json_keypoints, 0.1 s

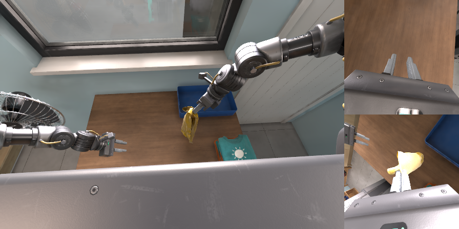R 429 -130 311, -5 44 -90, 72 -61 -34, 3. L 336 246 110, 7 -58 -81, -100 0 -8, 29. Base. Camera 115 -3 856, 48 -3 -88, -6 -100 0
{"right": {"points": [435.6, -182.6, 418.4, 421.1, -123.1, 314.5, 437.2, -136.8, 306.9]}, "left": {"points": [327.1, 315.8, 208.0, 310.9, 246.2, 108.4, 360.2, 246.4, 112.6]}, "base": [0.0, 0.0, 0.000]}

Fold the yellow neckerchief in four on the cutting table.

{"right": {"points": [435.5, -182.8, 418.6, 421.8, -124.0, 314.4, 436.2, -136.2, 307.6]}, "left": {"points": [327.0, 315.8, 208.0, 310.9, 246.2, 108.4, 360.1, 246.3, 112.6]}}
